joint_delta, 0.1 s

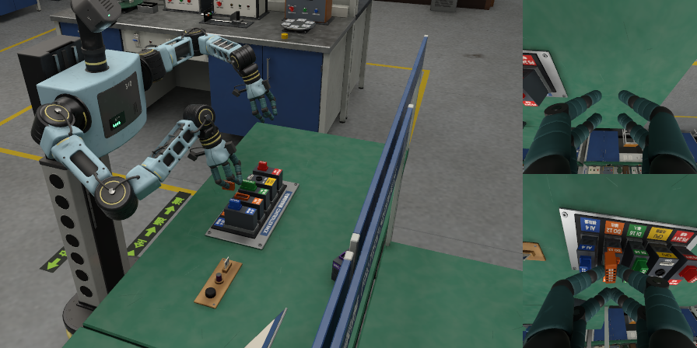R joints 59 22 -56 109 47 -104 -33, 497 -40 140, 37 10 -92, -16 99 4, 7, tips 18 -11 129, 19 12 130, -19 6 130, -19 -3 130. L joints 103 90 -98 125 -102 76 130, 454 362 161, 41 2 -91, -5 100 0, 21, tips 19 19 131, 19 -19 131, -19 -19 131, -19 19 131. Torso joints 648. Base. Camera 1017 -1133 939, -31 78 -54, 93 36 -1

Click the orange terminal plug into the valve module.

R516461492417472524513493t501530480i501455459m500459460r500541458 L500500500500501500500499t500499500i500500500m500500500r500499501 B500500500
